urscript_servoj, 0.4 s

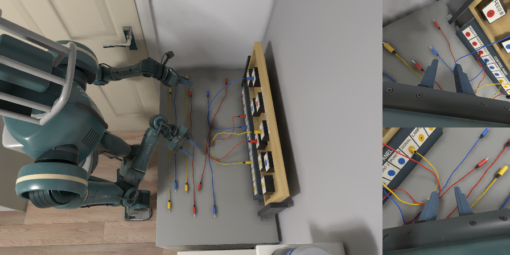R joints 23 -4 -57 93 -35 -104 -88, 460 -22 84, 65 -41 -64, -65 -74 -18, 33. L joints -5 27 -1 131 12 -74 -126, 456 290 151, 77 4 -64, 38 -83 40, 33. Torso joints 425. Base. Camera 445 -429 1173, 1 43 -90, 100 -7 -3
servoj([0.4002, -0.0768, -0.9960, 1.6167, -0.6067, -1.8174, -1.5440]) # right
rq_move(179) # right
servoj([-0.0857, 0.4751, -0.0252, 2.2940, 0.2110, -1.2987, -2.1999]) # left
rq_move(179) # left
set_torso([0.425])
set_base([0.000, 0.000, 0.0000])

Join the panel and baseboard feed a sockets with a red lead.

servoj([-0.0864, 0.4752, -0.0246, 2.2942, 0.2115, -1.2979, -2.2001]) # left
set_base([-0.028, 0.005, -0.0488])
